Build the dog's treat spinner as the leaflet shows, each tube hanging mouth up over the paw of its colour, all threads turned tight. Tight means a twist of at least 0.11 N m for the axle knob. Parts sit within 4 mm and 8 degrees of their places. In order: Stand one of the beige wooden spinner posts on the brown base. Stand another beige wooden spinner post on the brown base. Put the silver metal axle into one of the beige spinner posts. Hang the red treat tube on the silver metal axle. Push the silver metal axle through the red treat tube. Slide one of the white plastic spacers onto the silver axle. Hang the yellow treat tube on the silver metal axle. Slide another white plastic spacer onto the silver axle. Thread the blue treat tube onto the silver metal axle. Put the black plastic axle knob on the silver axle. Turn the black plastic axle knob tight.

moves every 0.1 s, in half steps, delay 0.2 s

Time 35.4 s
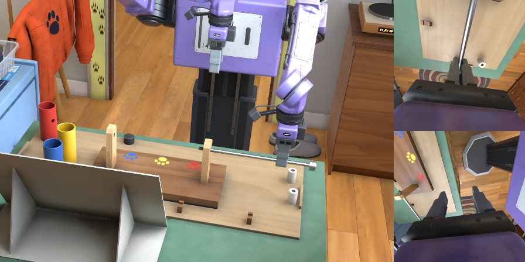C531 R529703673500600500517500599060e447645691 L571734600500600500518500598009e587638671

L425498514500500497500e466506506
L418498516
L420500515
L418502516500500500500e472512501
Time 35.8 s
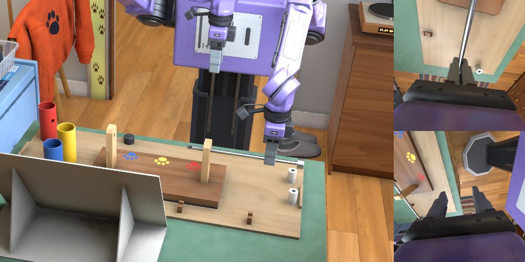C531 R528703673500600500517500599060e447644691 L560734602500600500518500598009e581639672

L418502516e486514495
L420502515e489516492
L421502513e487518490
L428500512e486518492
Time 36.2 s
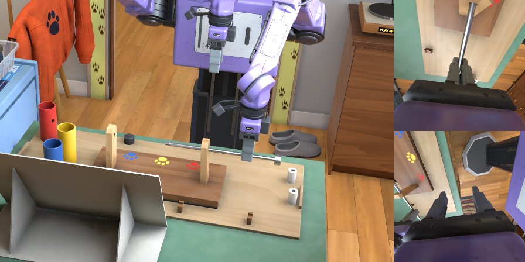C531 R529703673500600500517500599060e447645691 L546734604501600500518500598009e577641672

L439500511e484516493
L462500508e489512497
hold
hold
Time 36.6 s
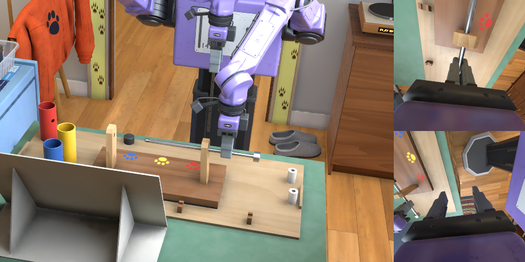C531 R528703673500600500517500599060e447645691 L534734607501600500518500598009e574644671

hold
hold
L494500500
L490500502e501504496
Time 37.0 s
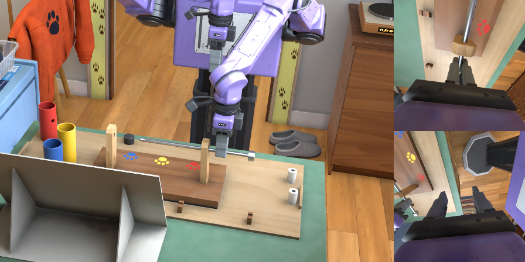C531 R529703673500600500517500599060e447645691 L533734607501600500518500598009e574645671

L490500502e503504494
hold
hold
hold
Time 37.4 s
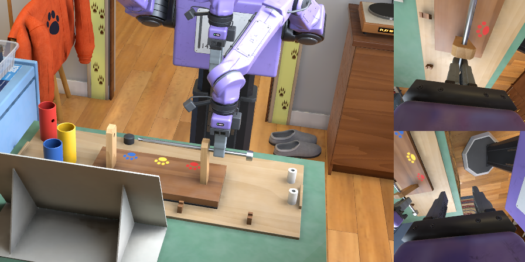C531 R529703673500600500517500599060e447645691 L531734607501600500518500598009e575645670

L500500500500500500523
hold
hold
hold
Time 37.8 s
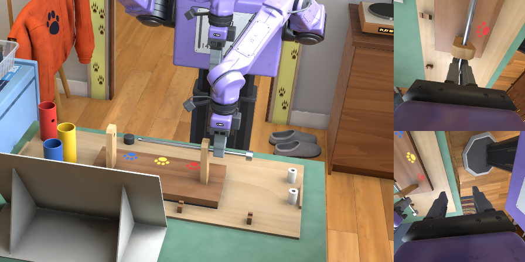C531 R528703673500600500517500599060e447645691 L531734607501600500518500598032e575645670

R487502499500502500514 L500488500
R460506495501506501500 L500466500
R422512492502512504500 L500444500
R385520490504516507500e418530546 L500432500499500501500
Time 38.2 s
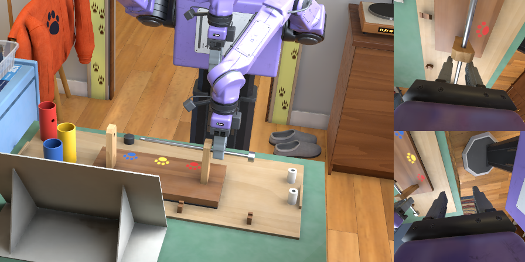C531 R526703673500600501518500598074e445645692 L531732607501600500518500598032e575644670

R363524488506520508500e405544556 L507440504500498511500
R348528485506522508500 L517462508501494528500
R347528484506522508500 L531482513502492547500
R347528484507522510500 L541492517503492564500
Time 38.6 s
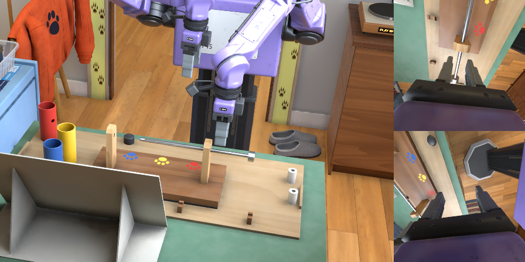C531 R504707670497600503529498596074e429652701 L532722607494600499516502599032e580639673

R348528485506520511500e431560578 L550490520503490572500
R347530484506520511500e441564573 L551488521505490576500
R345532485505520513500e452564570 L551486521506490578500
R344534484505522513500 L551486521509492578500
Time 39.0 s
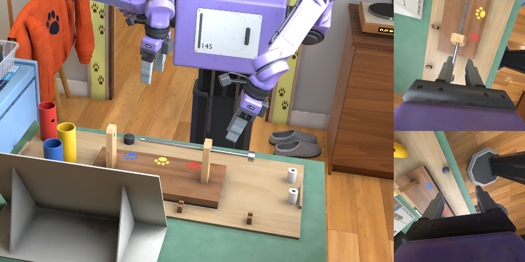C531 R477712667493599507541496591074e415662716 L540720611455589499509505599032e608635673

R344534484505522513500 L554486521509492575500
R345534482505522513500 L556484520510492573500
R345536482505520513500 L550486517508494563500
R344538484505520513500 L540488513507496551500
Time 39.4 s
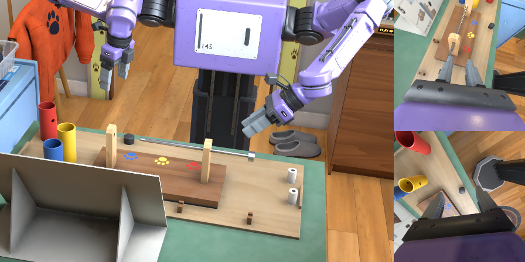C531 R450718665488599512553496585074e409673728 L549718614420559500502503600032e640649675

R345542485503520511500 L524492509505498532500
R350546486503520511500 L510496504
R368546487503518511500 L501498501500500506500
R398540491502512510500
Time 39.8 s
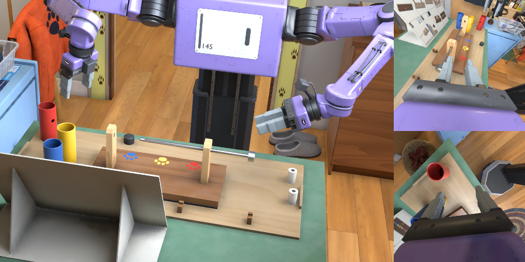C531 R423726662484598516563498578074e408679733 L555716616408539499499500600032e652661678

R436528494500508508500
R469514495
hold
hold
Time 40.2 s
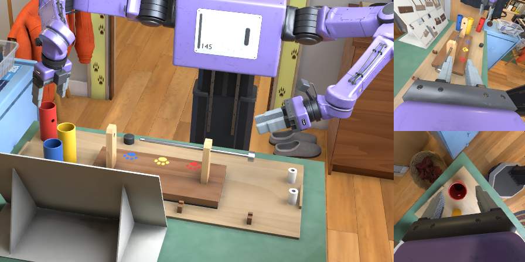C531 R409731661481597518568500573074e407681734 L555716616408538499499500600032e652662678

hold
R499524501
R497550503
R497570503
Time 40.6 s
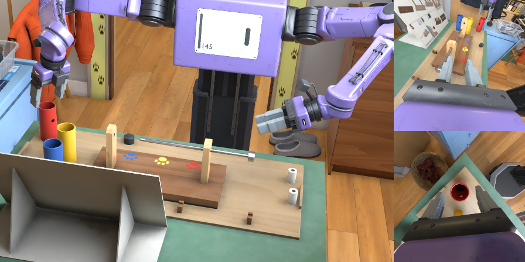C531 R409732660480596518568500573074e407681734 L555716616408538499499500600032e652662678

R496574502
R497570503
R497560503
R497538503
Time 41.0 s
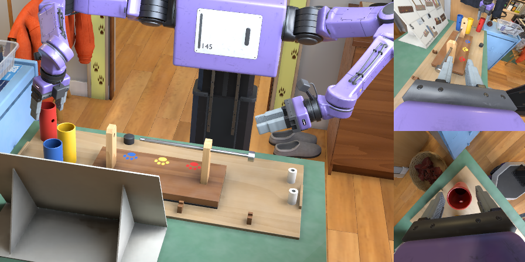C531 R408745661480596518568500573074e407683734 L555716616408538499499500600032e652662678

R499518501
hold
hold
hold
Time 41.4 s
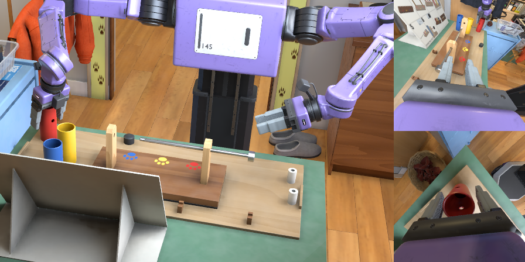C531 R408750661480596518568500573074e407683733 L555716616408538499499500600032e652662678

R500500500499500499465
hold
hold
hold
R501490501
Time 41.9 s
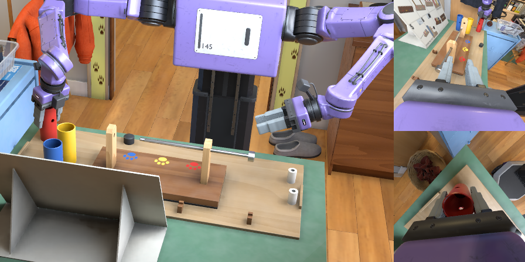C531 R408750661481597517568500573052e407684734 L555716616408538499499500600032e652662678

R501472501
R500456500
R500452500
R500460500
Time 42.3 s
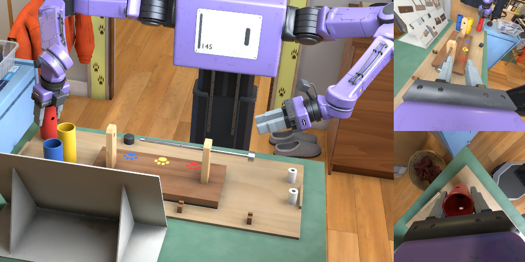C531 R408746661481597517568500573052e407683735 L555716616408538499499500600032e652662678

hold
hold
hold
hold
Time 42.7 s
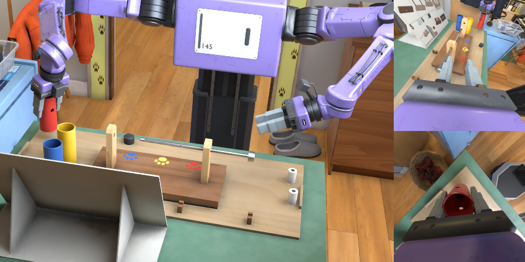C531 R408741661481597517568500573052e407683735 L555716616408538499499500600032e652662678

R507474496499508501500
R517444488496520502500
R533412477490540499500e504476479
R550398468486558497500e506468470
R564400459484572499500 Le503506500
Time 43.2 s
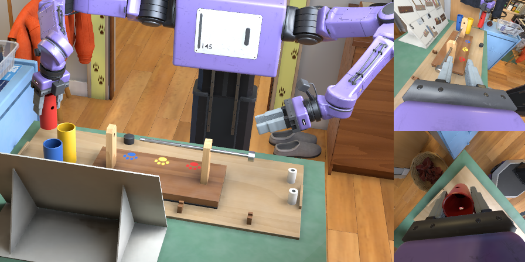C531 R410735660482597517573502568052e407680733 L555716616408538499499500600032e652661678

R568414455484578499500
R571430452486582497500
R571442452486584495500
R572452450487584493500
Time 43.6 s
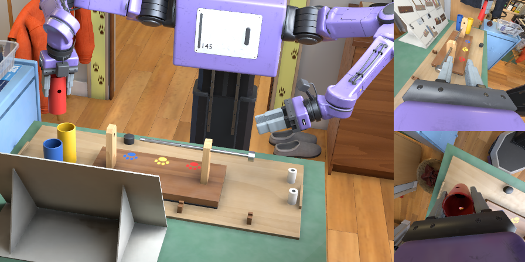C531 R420719653489598514595506531052e410672726 L555716616408538499499500600032e653662678

R571460452490584493500
R574468452491584492500e525460460
R574472452493584493500e525466463
R574478452494584492500
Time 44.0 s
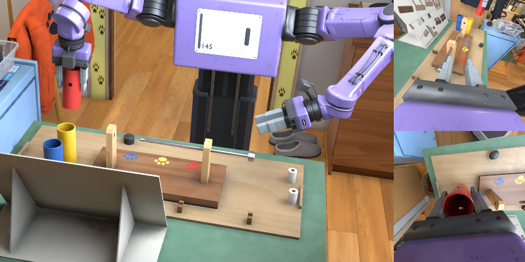C531 R433710644499599510598504479052e414663719 L555716616408538499499500600032e653662678

R572482450497584492500
R572486450498584490500
R572490450500584489500e533470465
R572494450501584487500e532476467
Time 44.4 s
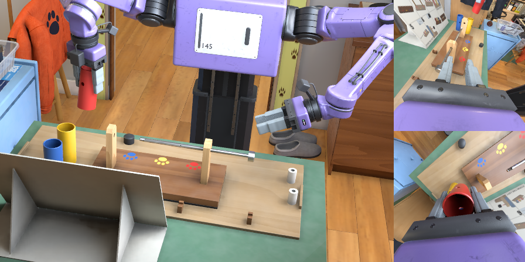C531 R446706635507600506575498433052e420657712 L555716616408538499499500600032e653662678

R572498450503582486500e533478465
R572504450505582486500e535480464
R571508452508582486500e536482465
R568516455508576486500
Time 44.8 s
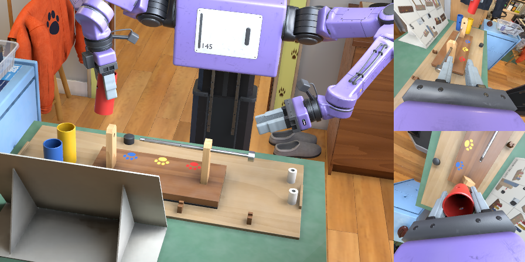C531 R459705626517599501532496405052e426652705 L555716616408538499499500600032e653662678

R559524459507566487500
R539544474505544491500
R518564487
R504580496500508497500e488528489
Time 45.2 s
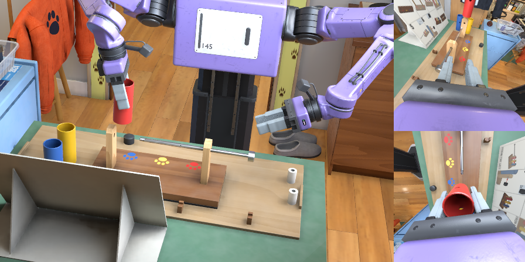C531 R471708618524597497488500401052e432650699 L555716616408538499499500600032e653662678

R497588500e484534490
R499590501e486534489
R499588501e491532486
R501576501e494526489
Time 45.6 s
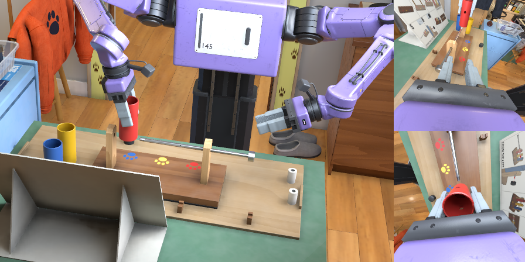C531 R472722617525597497482501402052e430655697 L555716616408538499499500600032e653662678

R500560500e496522490
R499536501
R499516501
hold
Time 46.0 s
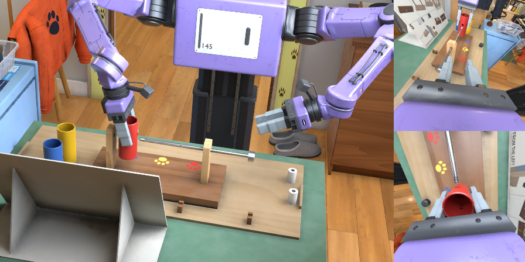C531 R472735617525597497482501402052e430659695 L555716616408538499499500600032e653662678

hold
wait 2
R506500500
R513500498
R518500498
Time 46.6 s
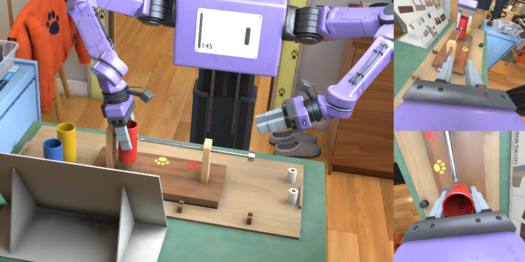C531 R472736617525597496482501402052e430659695 L555716616408538499499500600032e653662678

R521498498
R525498497
R530498495
R534500494
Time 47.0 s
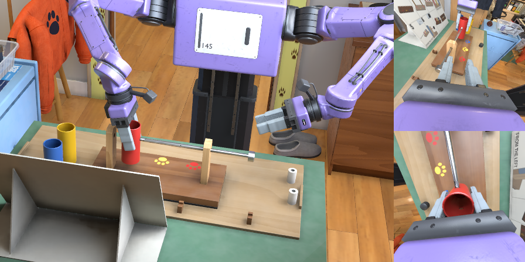C531 R475736617525597496482501402052e431658693 L555716616408538499499500600032e653662678

R538500492
R542500493
R542498493e518500484
R539498493
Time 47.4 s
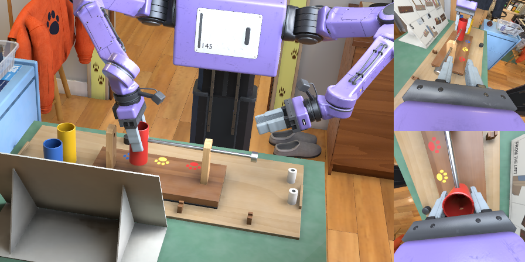C531 R481736616525597496482501402052e435657690 L555716616408538499499500600032e653662678

R532500495
R523500497
hold
hold
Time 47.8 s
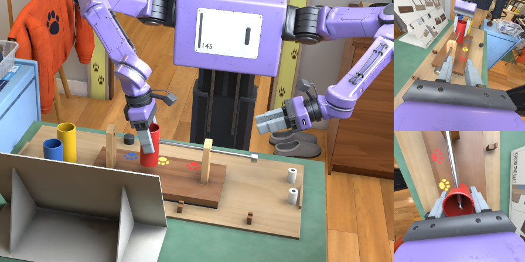C531 R488736615525597496482501402052e438657688 L555716616408538499499500600032e653662678

hold
hold
R486500503
R473500505
R461500507
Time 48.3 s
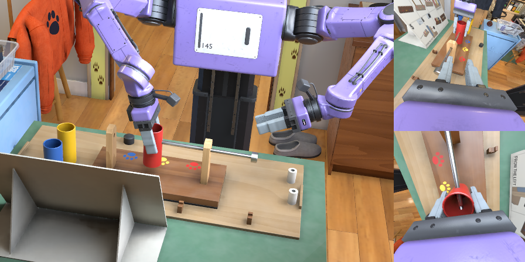C531 R489736615526597496482501402052e438657688 L555716616408538499499500600032e653662678

R458500507
R458500509
R459500508e476508519
R462498508e478508517
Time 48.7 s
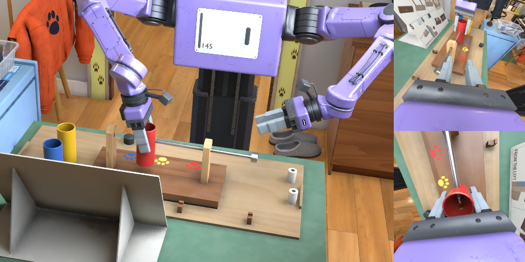C531 R482736616526597496482501402052e434658691 L555716616408538499499500600032e653662678

R465500508e479508516
R468500508
R470500505
R482498502
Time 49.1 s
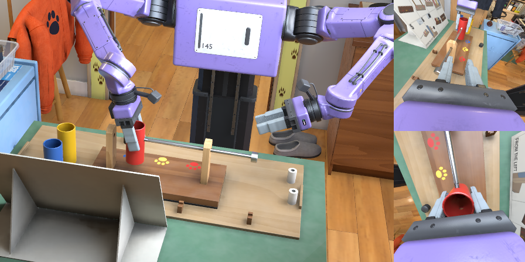C531 R476736617526597496482501402052e431659694 L555716616408538499499500600032e653662678

hold
hold
R499500501
hold
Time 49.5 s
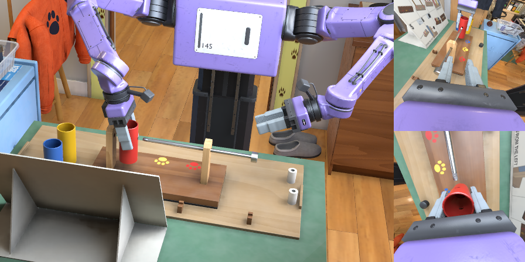C531 R473736618525597496482501402052e430659695 L555716616408538499499500600032e653662678

R501500501
R506498500
R513498498
R516498498500502500500
R518498498
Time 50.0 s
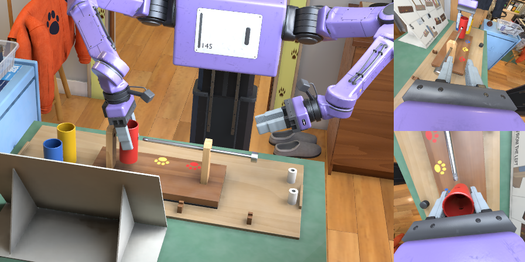C531 R473736618525597496482501402052e430659695 L555716616408538499499500600032e653662678

R518498498
R518500498
R520500497
R520500497
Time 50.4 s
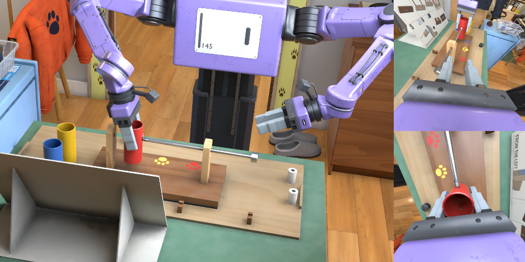C531 R477736617525597496481501402052e432658693 L555716616408538499499500600032e653662678

R514498497
hold
R503500500
hold
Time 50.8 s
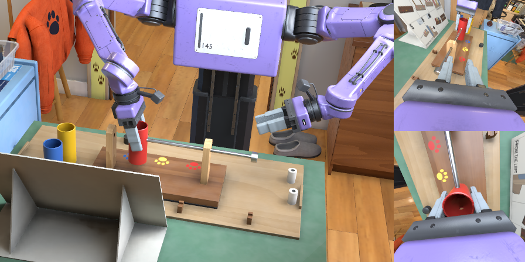C531 R479736617525597496481501402052e433657692 L555716616408538499499500600032e653662678

R500500500
R503498500
R514498497
R530498495e513500490
R539500493499500501500e519500483
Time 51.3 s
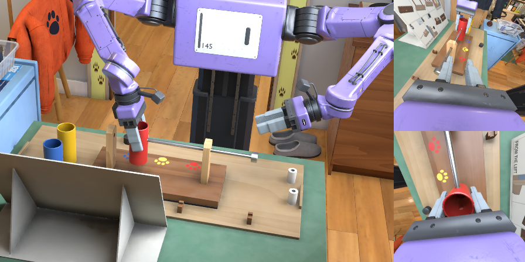C531 R480736616525597496481501402052e434657692 L555716616408538499499500600032e653662678

R545500493e524498481
R544500492e524498481
R539500493
R524500495
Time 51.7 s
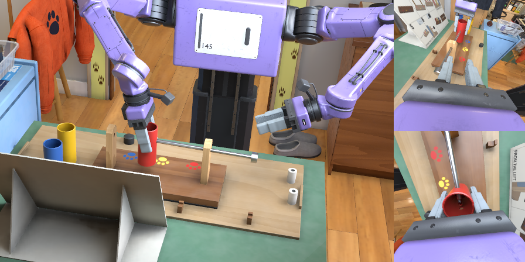C531 R487736615525597496481500402052e438657689 L555716616408538499499500600032e653662678

R513500498
hold
hold
hold
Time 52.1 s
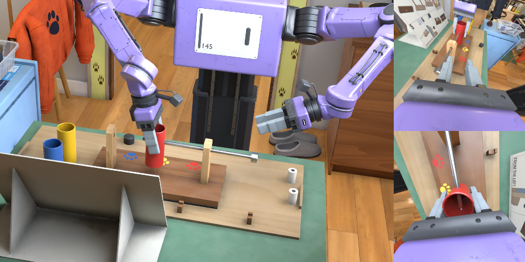C531 R491736614525597496481500402052e439657687 L555716616408538499499500600032e653662678

R520498497
R539500493
R558500489
R568500487
R572500486e545504471
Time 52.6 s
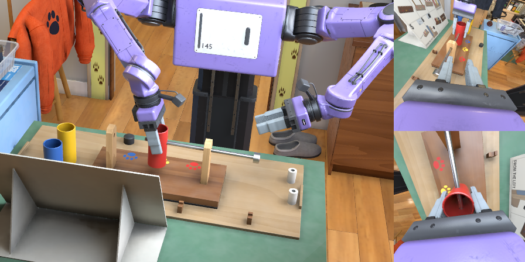C531 R495736614525597496481500402052e443656685 L555716616408538499499500600032e653662678

R570500487500500500500e546506472
R569502489e545508474
R565500490
R549502492498500496500
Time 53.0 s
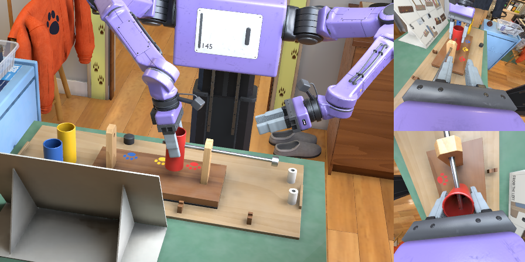C531 R507736611525597496481501402052e451657680 L555716616408538499499500600032e653662678

R532502495498500490500
R514504497497500486500
R504504498497500486500
R500506500497500486500
